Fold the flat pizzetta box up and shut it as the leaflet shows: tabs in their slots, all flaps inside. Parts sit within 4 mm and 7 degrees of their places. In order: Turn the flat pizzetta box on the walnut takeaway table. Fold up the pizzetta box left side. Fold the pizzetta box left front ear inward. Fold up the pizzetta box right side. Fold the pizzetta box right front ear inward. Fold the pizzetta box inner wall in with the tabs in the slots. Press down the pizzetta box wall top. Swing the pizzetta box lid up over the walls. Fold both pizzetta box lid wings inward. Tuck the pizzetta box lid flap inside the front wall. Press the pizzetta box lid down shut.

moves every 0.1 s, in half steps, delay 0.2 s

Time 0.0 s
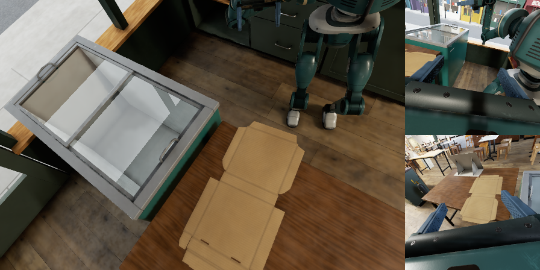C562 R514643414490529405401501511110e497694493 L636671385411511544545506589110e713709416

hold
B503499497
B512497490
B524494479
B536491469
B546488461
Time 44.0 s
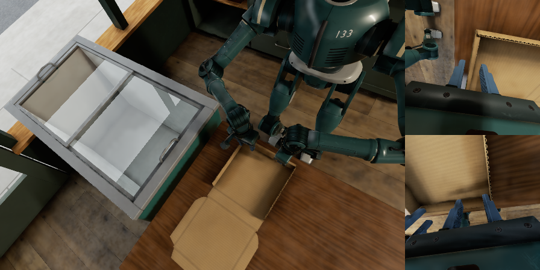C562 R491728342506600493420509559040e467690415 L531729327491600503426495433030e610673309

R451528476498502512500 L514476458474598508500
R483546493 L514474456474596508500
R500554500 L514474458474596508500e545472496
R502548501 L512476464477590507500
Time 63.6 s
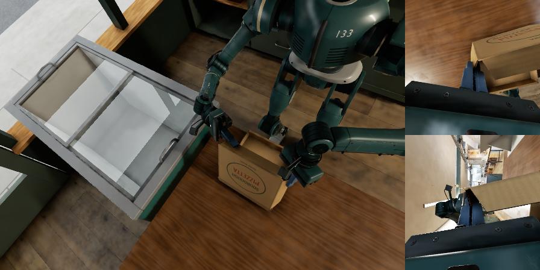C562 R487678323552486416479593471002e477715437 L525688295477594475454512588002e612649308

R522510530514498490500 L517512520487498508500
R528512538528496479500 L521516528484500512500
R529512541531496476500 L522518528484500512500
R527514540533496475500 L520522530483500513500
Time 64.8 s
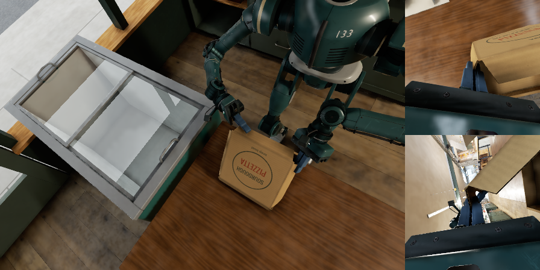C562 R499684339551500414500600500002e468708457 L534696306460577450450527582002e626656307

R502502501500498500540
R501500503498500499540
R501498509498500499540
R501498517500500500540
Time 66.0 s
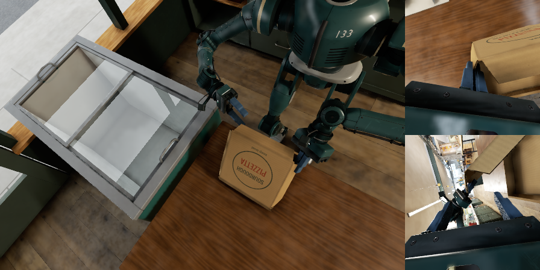C562 R494685351559527424476596516090e459694462 L534696306460577451450527582002e626656307

R472502495538470550500
R483506480538470550500
R489506469537470548500
R490504467536472545500
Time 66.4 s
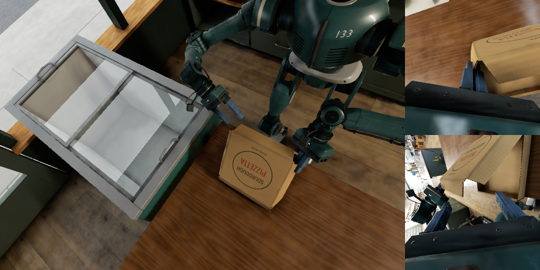C562 R487685351556566451440574531090e454681442 L534696306460577451450527582002e626656307

R497510476522482530500
R507518485
R511522493501500503500
R511520493
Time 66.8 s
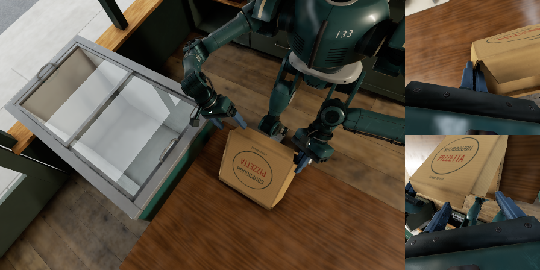C562 R486687345542587474418549531090e456674426 L534696306460577451450526582002e626656307

R508514494
hold
hold
hold
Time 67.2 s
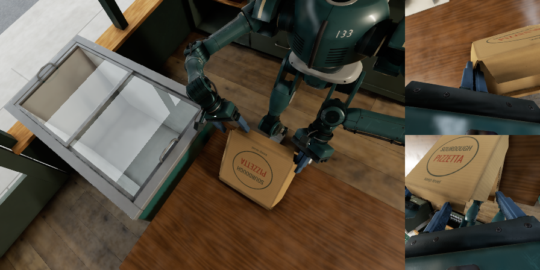C562 R488690344542587474418548532090e456675425 L534696306459577451450527582002e626656307

L499500502501500498512
L499498502
hold
L503500503
L522512511502500501500e520496502
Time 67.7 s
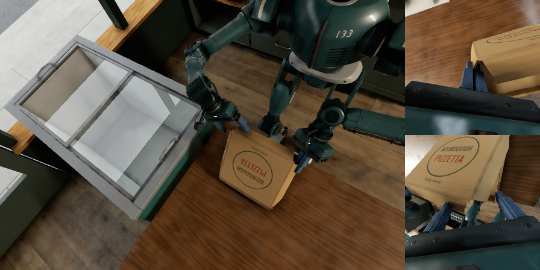C562 R488690344542587474418549531090e456675425 L534696306460577450450527582002e626656307

L537526514506500502500e539508504
L534522500524492510500e553514506
L518512485544482519500
R500502500 L509504478554476522500
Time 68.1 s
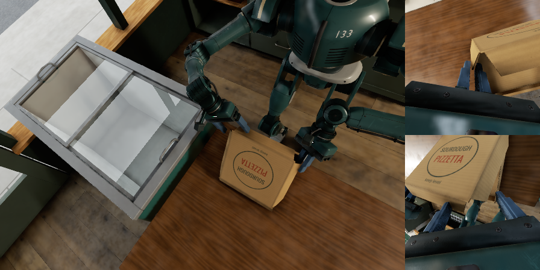C562 R488690344542587474418549532090e456674425 L539700308459578453449524583014e633657308

L507500477556478522500
L507500477556478522500
L507498477555476524500
L507498477555476524500
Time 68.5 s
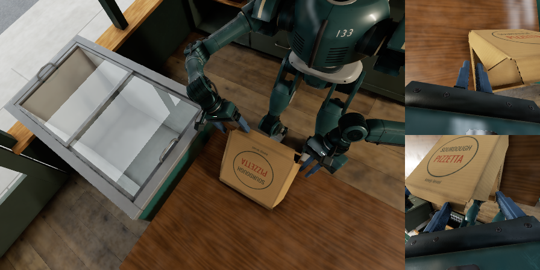C562 R488690344542587474418549531090e456674425 L541700304451584478436482574014e643660311

L503496478550480520500
L480492491532488512500
R501502498 L460490506
R509502492 L463494516
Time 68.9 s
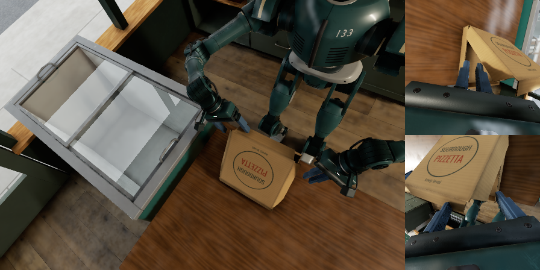C562 R488690344542587474418548532090e456674425 L542700299439580500431448550014e648663312

R519502485 L482502517500500500500
R526500483 L490506518
R524500483 L489508520
R524500483 L482506522e485494495
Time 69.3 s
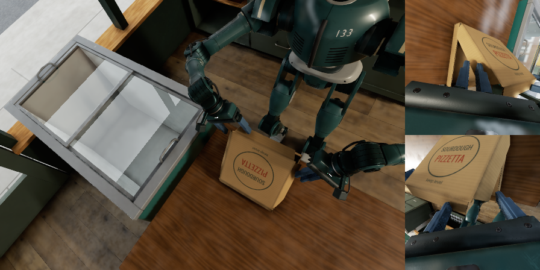C562 R491690342542587475418548532090e457674423 L536699302439579502431446548014e643663311

R523500486498500499500 L480504523
R521508499495498503500 L488510524
R522520511491494503500 L500518525
R524532523487492506500 L507528530
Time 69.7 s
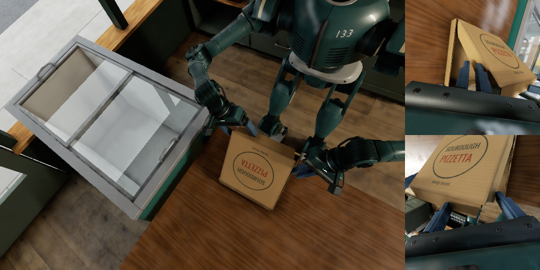C562 R494691340541588475418547532091e458675420 L533700305439579501431446548013e641663310

R525538527485490508500 L511534531
R523540526485488508500 L512538529
R522542524485488508500 L512540529
R522544524485488508500 L512540527
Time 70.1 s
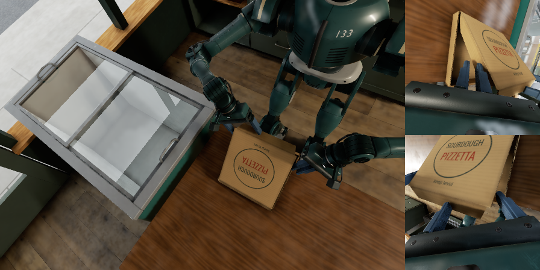C562 R498698345536588469414544524091e456680428 L536706310439579501431446548013e645665311

R520544521487490508500 L510538526
R513526513491492503500 L505524518
R508510502
hold
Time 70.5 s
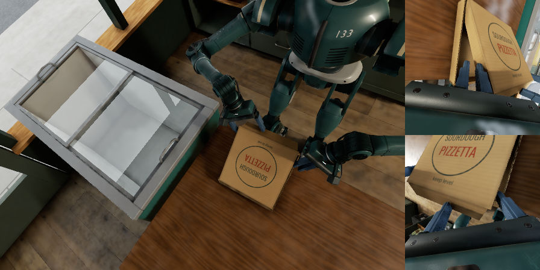C562 R501706350532588464409539515091e456684435 L538713315439579501431446548013e647668313

R507500498
R504500499 L501500503
R496500501498494499500 L520498492502496501500
R485498501500490500500 L536496474500492500500
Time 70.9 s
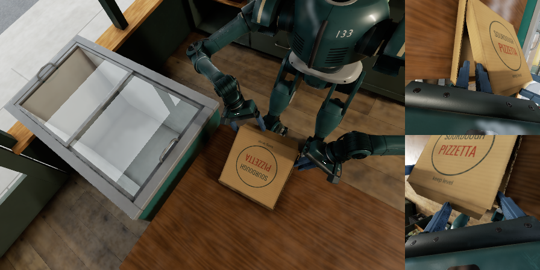C562 R501707350532587464409539514091e456684435 L539714315439579501431446548013e647668313

R485496501508490509500 L520504452499494496500
R487492500517494520500 L488516433497498489500
R494488498524498531500 L457526419497500484500
R496486499528502536500 L439530409495502482500e404502471
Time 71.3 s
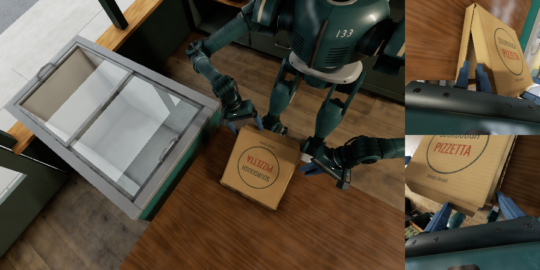C562 R499706351528591471406532510090e456681432 L542715305442581498427449546014e648667313

R500484500529502539500 L431532406494502479500e388500475
R501482498531502540500e523434423 L430532404494502479500e382502483
R501482498530502537500e521418433 L434530411493504481500
R500480500526502536500e525420443 L438528417493504483500
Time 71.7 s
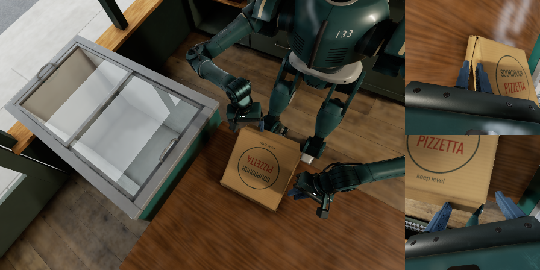C562 R498702351501600491401503515090e459671415 L528721286454589497422461548014e625668308

R500490494512484516500e510436476 L431530448495500488500
R497504482493458489500e485462520 L416534488
R494512479481444473500e471494545 L407538514496500499500
R496514480478440470500 L405540520
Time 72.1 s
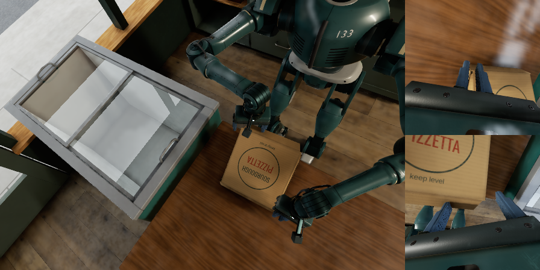C562 R498701349490599499401490502090e461657410 L513728275462592497419468550014e601670311

R503514478479442468500 L417534530
R507514479480446464500e488552532 L426522546
R507516483484452465500 L441516552
R507518485486458470500 L451512554
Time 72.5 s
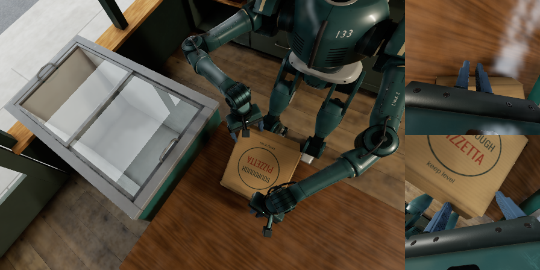C562 R499703344517597485409510460090e457664418 L495735282462592496419469551014e582673319

R506520494492472480500 L473508544
R505524504 L498504533
R504528508499498504500 L510502520
R504534508496500511500 L508500509
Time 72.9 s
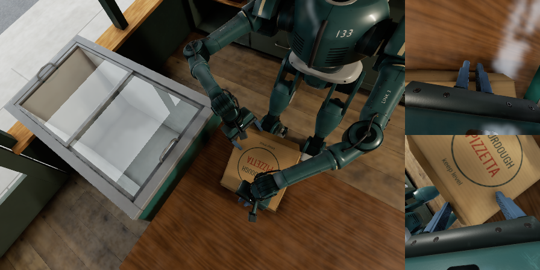C562 R500708343535593485422520441090e457670421 L489737292462592495419470551014e579674321

R501540503493500515500
R499542497493500517500
R496542492493500517500
R496542492492502518500
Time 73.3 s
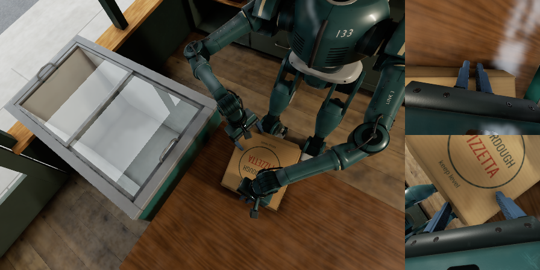C562 R500715344526595482421510440091e457672422 L490736292462592494419470551014e581674320

R497542495490504518500
R499540497488504517500
R499538497486504517500
R499538497485504514500
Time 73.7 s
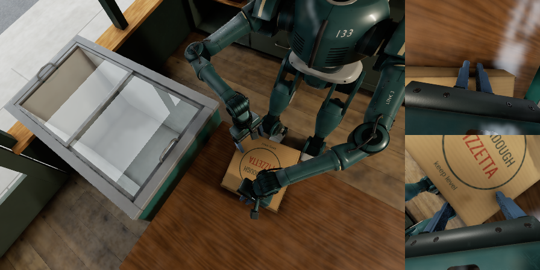C562 R501724345514596476421497439091e457675423 L490736291462592494419470551014e581674320

R499526497489504509500
R497522497496504505500
hold
hold
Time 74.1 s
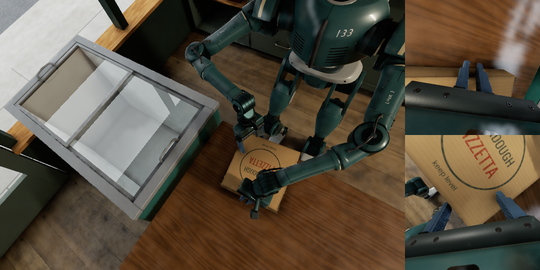C562 R501727345507595469421486440092e456676425 L490736291462592494419470551014e581674320

R496508494
R496500494
R494498492
R494498487
R492498485
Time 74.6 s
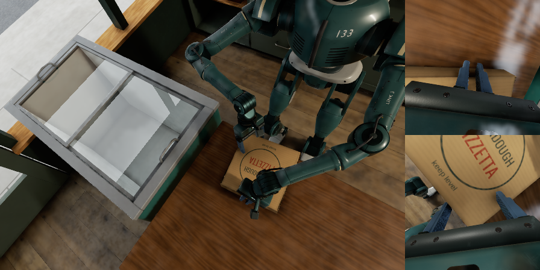C562 R501726345506595470421486440091e457676424 L490736292462592494419470551014e581674320

R492500485
R494504487
R497510491
R496514492
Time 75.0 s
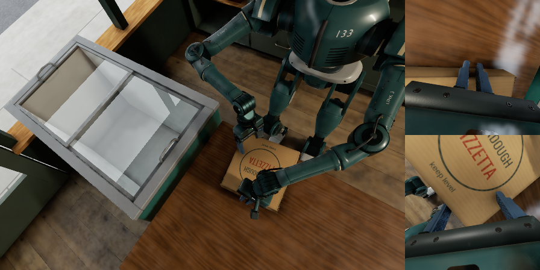C562 R500726344506595471421487440091e457676424 L490736291462592494419470551014e581674320

R496514492
R496512492
hold
hold
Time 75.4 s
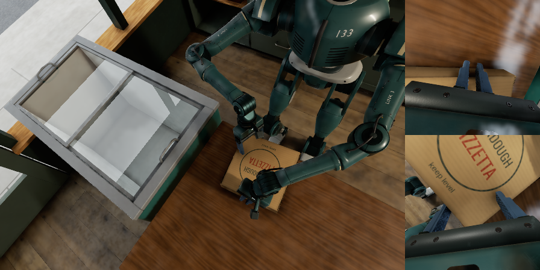C562 R500728344505595469421485440091e457677424 L490736291462592494419470551014e581674320

hold
R501508498
R504510506 L498502508
R511504518 L489500494
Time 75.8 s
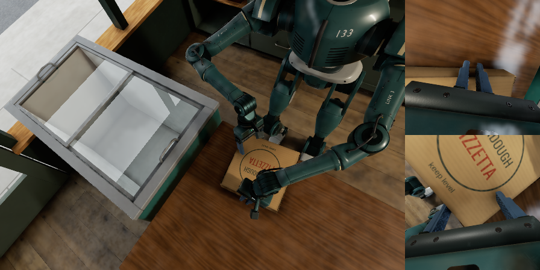C562 R500728344504595469421484440091e457677424 L490736291462592494419470551014e581674320

R518494529504506493500 L488492479
R526480525516530490500 L511470466500494500500
R530472512529558488500 L539448464500490500500
R530476504531572489500 L552446469500490500500
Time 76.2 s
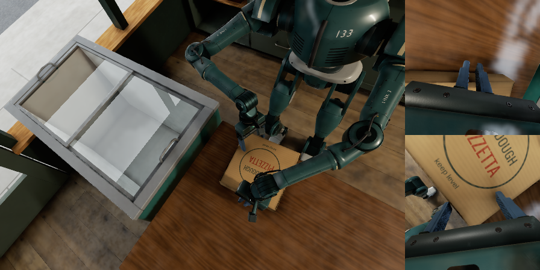C562 R503727349505596472416489447090e457677424 L489734288462592495419469549014e579672321

R526484504526576492500 L549454478
R519494506521578494500 L542462486500498500500
R516500503518578497500 L539468490
R516504503517580499500e521502467 L541470490
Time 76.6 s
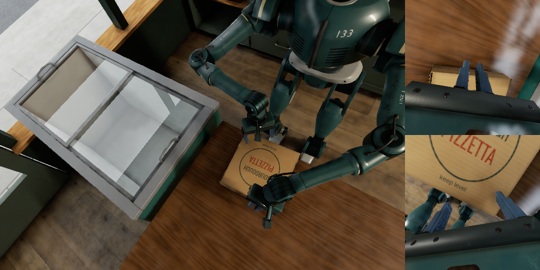C562 R509723350502599489400502499090e462677414 L500723283462592492416469546014e591667313

R516504503517574499500 L545470496
R510512501511546499500 L571466514498498499500
R504524499 L600462534494498498500
R502530501 L622458546491498495500
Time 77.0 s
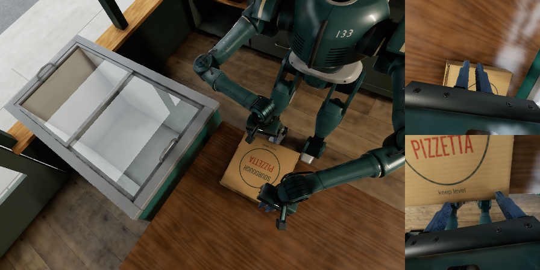C562 R512725350500600500411500546090e466678408 L511717283462592491416470545014e604664309

R500534500 L636454554489498494500
R500536500 L636460552491498495500
R500532500 L621478541494500492500
R500524500 L586496528
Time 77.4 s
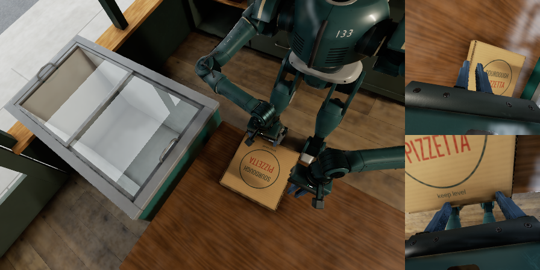C562 R512732350500600500412500547090e466681409 L538707294465592483415475546014e632658308

R500522500500500500500 L540504513499500496500
hold
hold
hold
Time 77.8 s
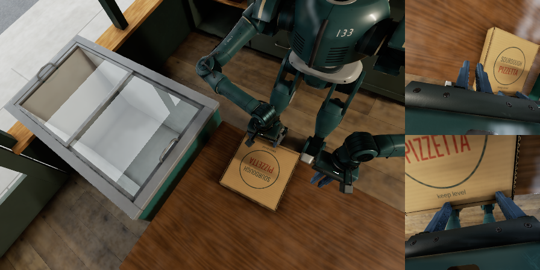C562 R512732350500600500412500547090e466681409 L550706298467593482414479546014e642658310

hold
hold
L497502495
hold
hold
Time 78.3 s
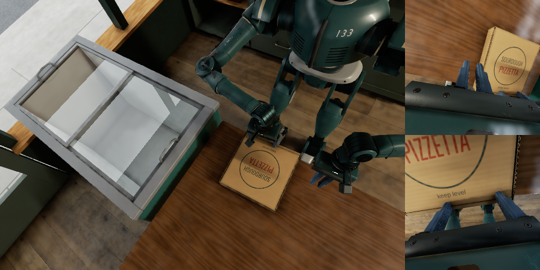C562 R512732350500600500412500547090e466681409 L550707297468593482414479546014e642658310

hold
R499500502 L498500499501500498540
R494476504498502499500 L500500500501500498540
R462448519487504502500 L509496505500502500540
R427432537476504503500 L521492513499504502540
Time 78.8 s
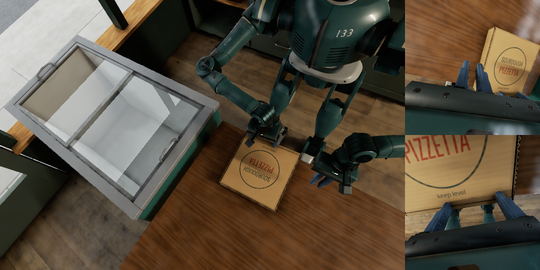C562 R512731350500600500412500547090e466680410 L549707297468593482414480546023e642658310

R407430546470504503500 L525492519500504500540e528490511
R407432546470506503500 L525494519500504500540
R407432546470506503500 L527494515500504500536
R414436544472506502500 L525494514
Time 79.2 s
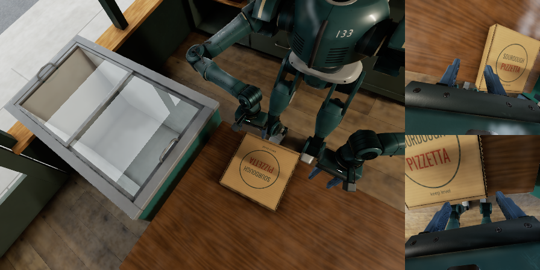C562 R497717358498598482413507550090e454673432 L553705300468593483415479548059e647656312

R445460528482504503500 L514494509
hold
R499500497 L501502498
hold
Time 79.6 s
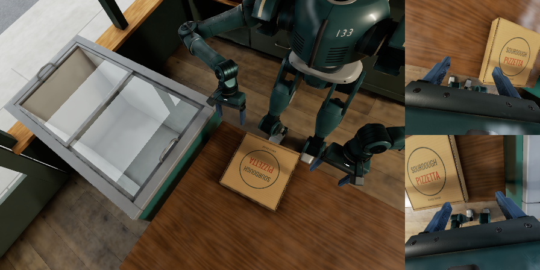C562 R482706366495594466415514551090e450669449 L557704303467593483416479550090e650656313

hold
hold
hold
L501500503
hold
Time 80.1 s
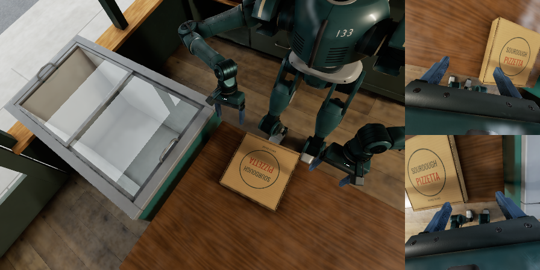C562 R482706365495594467415514551090e450669449 L557704302467593483416479550090e650656313

hold
hold
hold
hold
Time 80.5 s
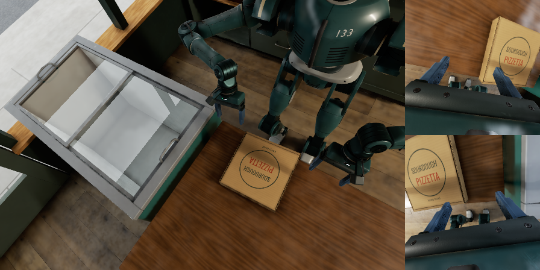C562 R482706365495594467415514551090e450669449 L558704303467593483416479550090e650656313

hold
hold
hold
hold
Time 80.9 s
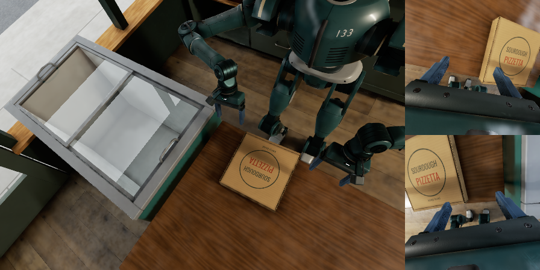C562 R482706365495594467415514551090e450669449 L558704303467593483416479550090e650656313

hold
hold
hold
hold
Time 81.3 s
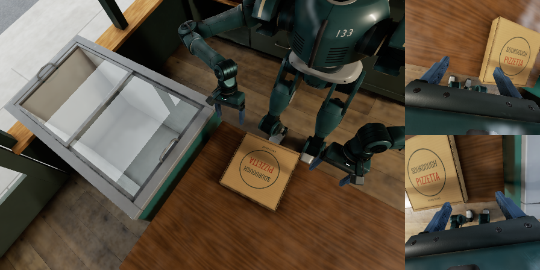C562 R482706365495594467415514551090e450669449 L558704303467593483416479550090e650656313

done
